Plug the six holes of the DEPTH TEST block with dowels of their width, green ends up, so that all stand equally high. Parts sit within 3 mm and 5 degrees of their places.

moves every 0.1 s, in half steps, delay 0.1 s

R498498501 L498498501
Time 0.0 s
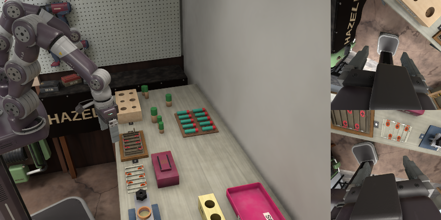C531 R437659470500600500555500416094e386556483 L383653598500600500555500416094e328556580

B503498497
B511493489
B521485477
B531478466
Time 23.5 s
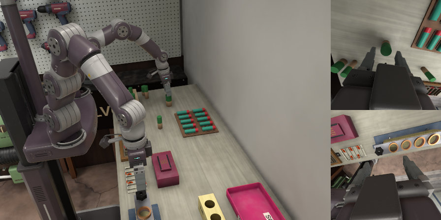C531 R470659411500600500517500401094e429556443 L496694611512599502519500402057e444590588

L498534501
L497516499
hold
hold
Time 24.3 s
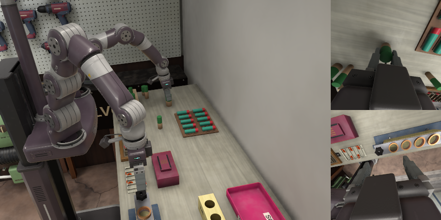C531 R471659411500600500517500401094e429556443 L496700611512599502519500402034e445593588

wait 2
L498480501
L498458501
L498426501
L492402501503500501500
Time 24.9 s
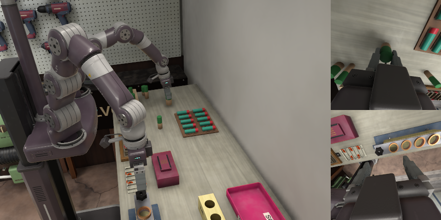C531 R471659411500600500517500401094e429556443 L496695611512599502519500402034e442588587

L477390503
L461392505501498502500
L435410511501490502500
L412432516501482502500
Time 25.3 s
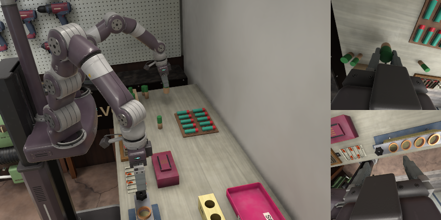C531 R471659411500600500517500401094e429556443 L491673612512599504520502402034e431573584

L393460519498472501500
L385480520498464501500
L382496522498462501500
L382500522499462503500
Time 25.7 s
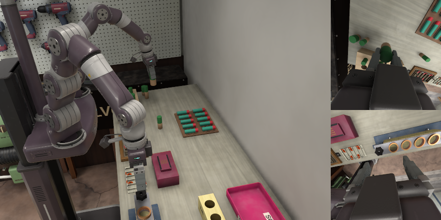C531 R470659411500600500517500401094e429556443 L470665616512599506540501408034e416563582

L381500520499462503500
L381500520501462502500
L381508520500460500500
L383520521499460503500
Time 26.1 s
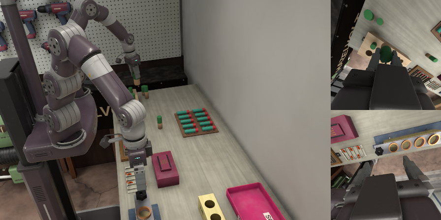C531 R471659411500600500517500401094e429556443 L446666621510599509563500422034e404559580

L398542520499462503500
L415560515501464502500
L448560510500472500500
L476548503500480500500
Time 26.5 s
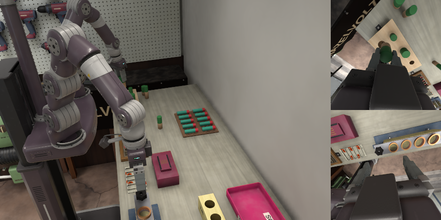C531 R470659411500600500517500401094e429556443 L426675625507599510581500442034e401561586

L492526501
hold
hold
hold
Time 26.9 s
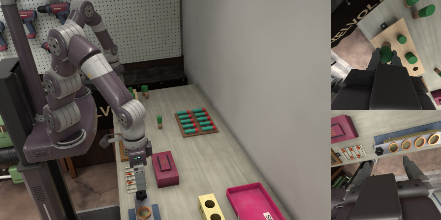C531 R471659411500600500517500401094e429556443 L425680625506599511585500447034e402563588

L497504499
L499510496
L499518498
L499524498
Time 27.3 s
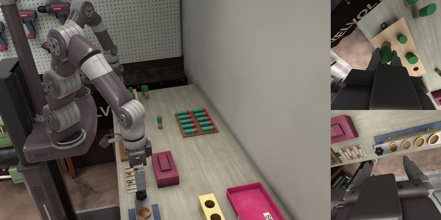C531 R470659411500600500517500401094e429556443 L425682624506599511585500447034e403564589

L500530500
L497532499
L496534501
L497532499
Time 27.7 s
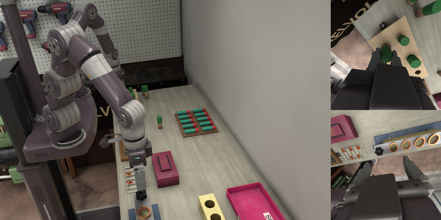C531 R471659411500600500517500401094e429556443 L425688624507599511585500447034e405568593

L497524499
Re501500502 L497516499e509508518
hold
hold
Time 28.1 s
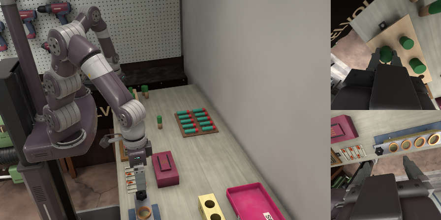C531 R471659411500600500517500401094e429556443 L425693624507599511585500447034e407570596

hold
L498498501500500500500
hold
hold
hold
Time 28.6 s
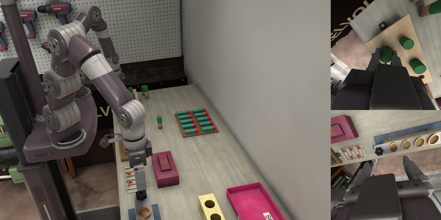C531 R470659411500600500517500401094e429556443 L425693624506599511585500447034e407570596

L498500501500500500523
hold
hold
hold
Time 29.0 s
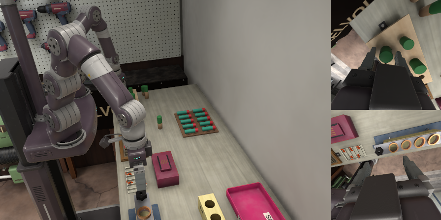C531 R470659411500600500517500401094e429556443 L425693625506599511585500447057e407570596

L497492499
L497478499
L502458495
L513434488499500498500
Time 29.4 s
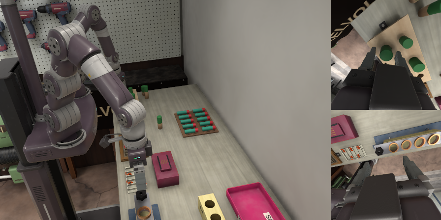C531 R470659411500600500517500401094e429556443 L425688624506599511585500447057e406567593

L531426475497504499490
L557448455496514500500
L577474441496522501500
L587492432494526502500
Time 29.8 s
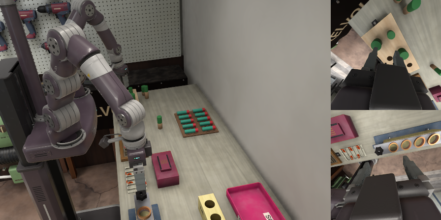C531 R470659411500600500517500401094e429556443 L436677616507599509580500440047e406561583

L586498429494528502500
L581500424494528500500
L577500419494528500500
L576500415496528501500
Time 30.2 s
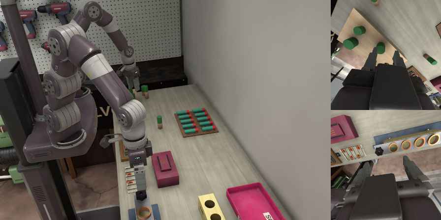C531 R471659411500600500517500401094e429556443 L453677600506600504567499425047e415562577

L571500413496528501500
L567500410494528502500
L564498407494528502500
L559498405497528503500
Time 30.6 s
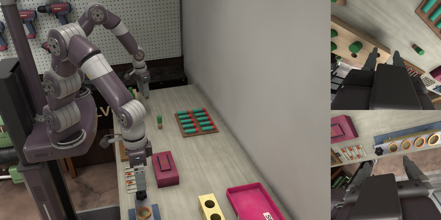C531 R471659411500600500517500401094e429556443 L467677582504600502550500414047e423564569

L555500402497528503500
L550500400496528501500
L545508404496528501500
L537530416499528503500
